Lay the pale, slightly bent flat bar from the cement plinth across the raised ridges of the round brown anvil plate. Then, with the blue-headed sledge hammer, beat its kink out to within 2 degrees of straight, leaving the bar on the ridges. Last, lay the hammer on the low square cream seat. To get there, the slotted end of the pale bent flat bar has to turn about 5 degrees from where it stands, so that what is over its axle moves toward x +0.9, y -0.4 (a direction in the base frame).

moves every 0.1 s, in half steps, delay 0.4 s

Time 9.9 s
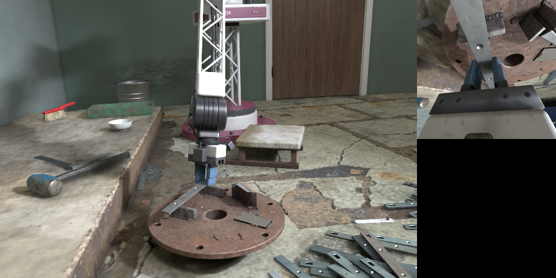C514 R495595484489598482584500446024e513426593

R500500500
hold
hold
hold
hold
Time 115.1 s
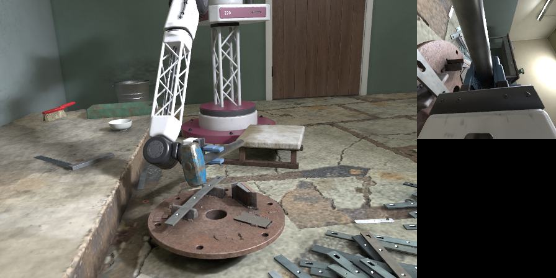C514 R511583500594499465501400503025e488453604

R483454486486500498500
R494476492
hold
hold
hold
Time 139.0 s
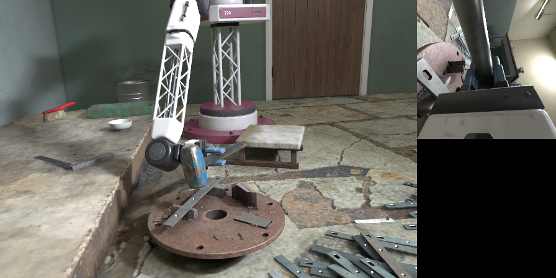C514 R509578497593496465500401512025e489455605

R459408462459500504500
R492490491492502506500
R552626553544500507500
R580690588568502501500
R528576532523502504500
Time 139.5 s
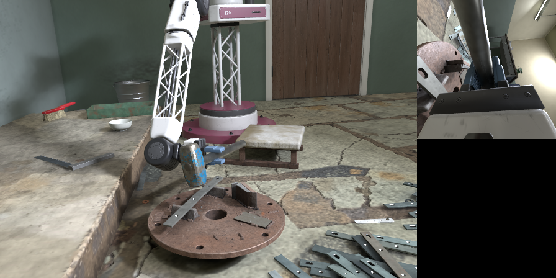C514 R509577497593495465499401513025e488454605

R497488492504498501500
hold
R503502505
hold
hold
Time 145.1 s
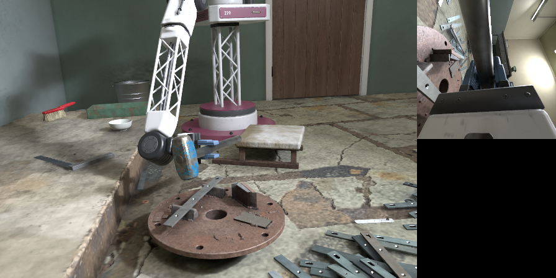C514 R503568492592493462503403524027e486449604

R462418462476500497500
R474436475481500497500
R488464490486500501500
hold
hold
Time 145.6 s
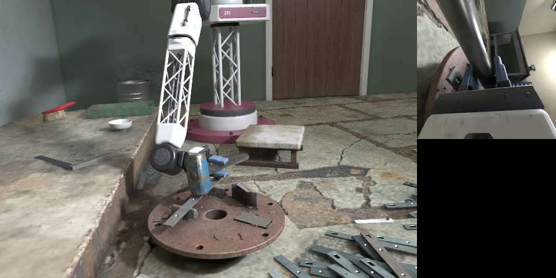C514 R510585499592503461505400504025e490457606

hold
R495482496489498504500
R478434476470498503500
R468406464460498503500
R504498501497500503500
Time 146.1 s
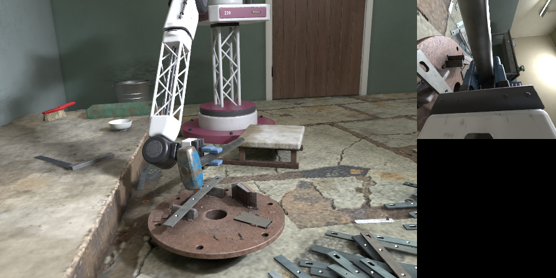C514 R507578496592498461503401510027e488453605

R561634561548500502500
R580682588565502498500
R525558527521502500500
R473450474483500501500
R462418462474498499500
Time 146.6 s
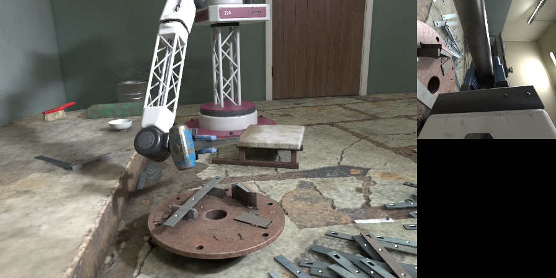C514 R503566491593493463502403524026e487449604

R474440478481498497500
R489466491487500499500
hold
hold
hold
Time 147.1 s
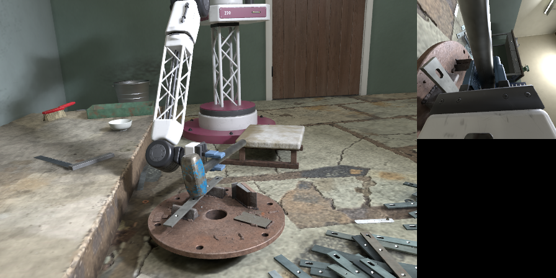C514 R508581497593500462503400508027e489456606

R480436474471500506500
R468402461458498506500
R500486494493500508500
R558636561552500501500
R579686589573502495500
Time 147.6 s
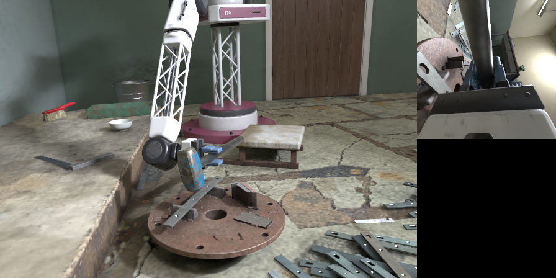C514 R507578496593497462501400510027e488454605

R528566532528502498500
R477450475484500500500
R463418463476498497500
R473438476480498499500
R488466492
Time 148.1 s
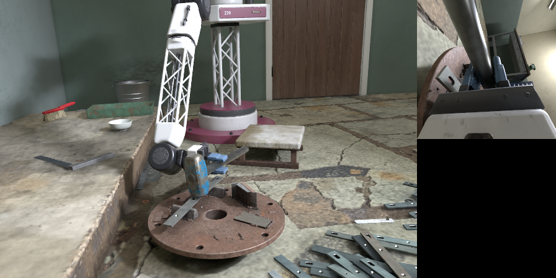C514 R512589501593503462501400495034e491460606

R495478493
hold
R501494498492500503500
R500494497486500507500
hold
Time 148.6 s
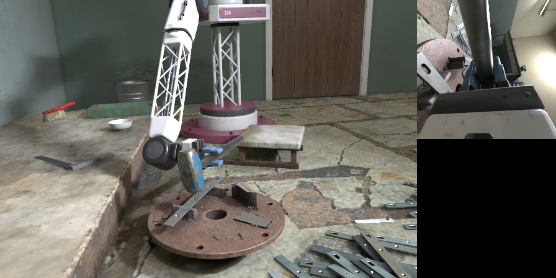C514 R507577496593498463501400508027e488454605

R498492499
hold
R500492500492500506500
R497480495486500507500
R479432479466500505500
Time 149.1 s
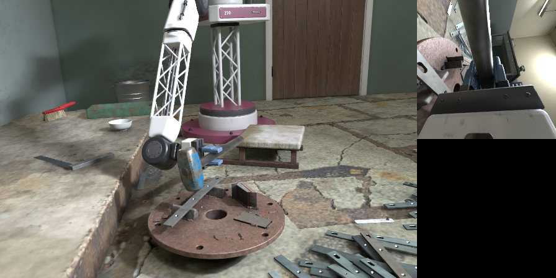C514 R507577495593497463501400510027e488454605

R473414474459500504500
R509508508498500506500
R559638560547500504500
R577682583567502500500
R525564527523502501500
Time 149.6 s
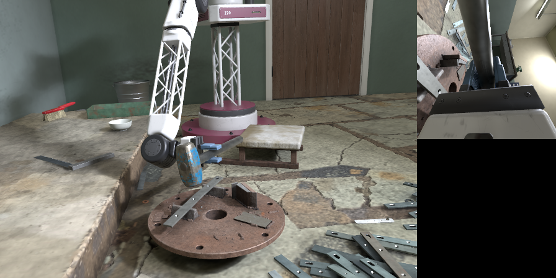C514 R505573494593495463502401517027e487451605

R476454476482500503500
R462418464473498498500
R474436478480498499500
R488462490486500501500
hold
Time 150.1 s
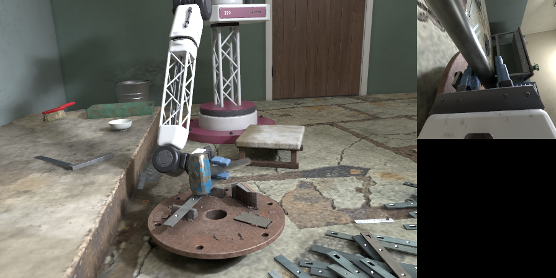C514 R512590501592505462505400499033e491459606

hold
hold
R497482495489500504500
R480436477470498503500
R468406467460498503500
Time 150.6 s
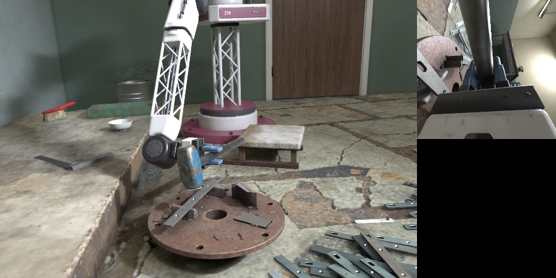C514 R507577496592498462503401512027e488453605

R503494500497498503500
R559628557547500504500
R581694586572502496500
R526570531531502495500
R497488492503500500500
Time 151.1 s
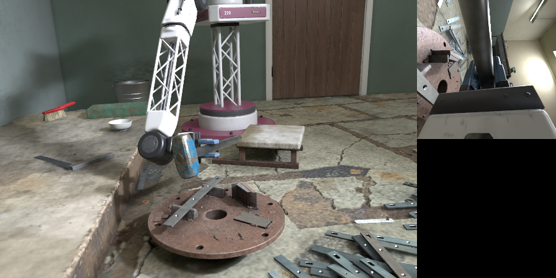C514 R504567492593492463501403524027e486449604

hold
hold
R500502503
hold
R497494500498500499500
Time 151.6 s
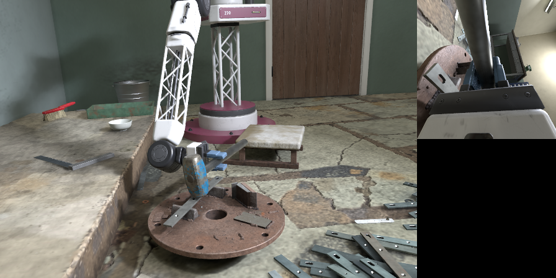C514 R511583499593500463501400501025e490457606

R485466490487500499500
R476442482477502502500
R480446480476502506500
hold
hold
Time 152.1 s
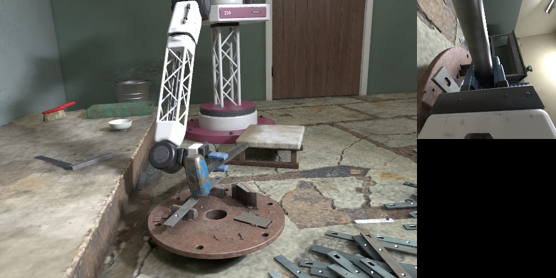C514 R511584500593500463501400503025e490457606

R498492496493500502500
hold
R498490499489500506500
R486458485475500507500
R465408461455500506500
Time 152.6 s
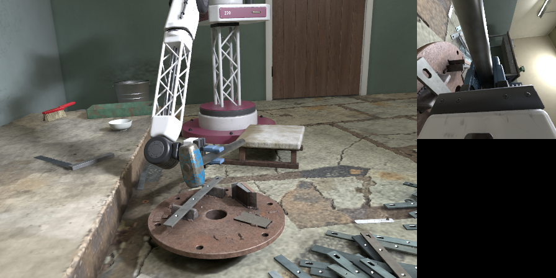C514 R508577498593497463500400509025e489453605

R480450474473500506500
R529570525522500506500
R572678576564500503500
R557644560548504502500
R503514500499502507500
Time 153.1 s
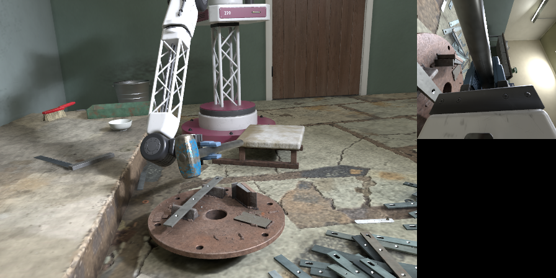C514 R505570494593492463501403523025e487450605

R471438472479500500500
R465422464478498494500
R479450484487498497500
R492466493
R497476495493500502500
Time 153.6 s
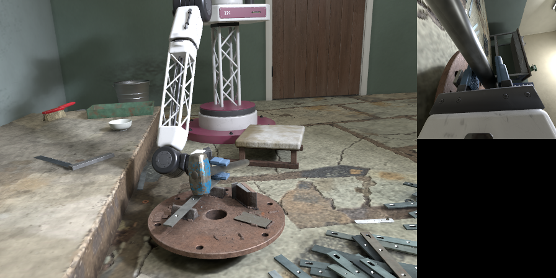C514 R512590501593504462505400502031e491460607

hold
R500494500489500506500
R500492497
R500492497490500505500
R498486496489500504500
